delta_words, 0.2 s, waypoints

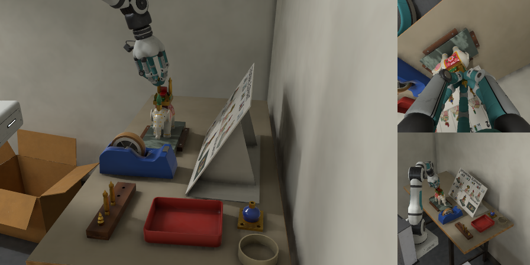R -130 345 1180, 26 96 5, 96 -26 -4, 7, tips 0 -12 146, 11 -4 146, 8 9 147, -7 9 147, -10 -4 147. Camera 547, 1 41 91, 100 -1 0

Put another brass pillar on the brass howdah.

R near 1 close 7t500501499i500501500m499498499r501499499l501500499
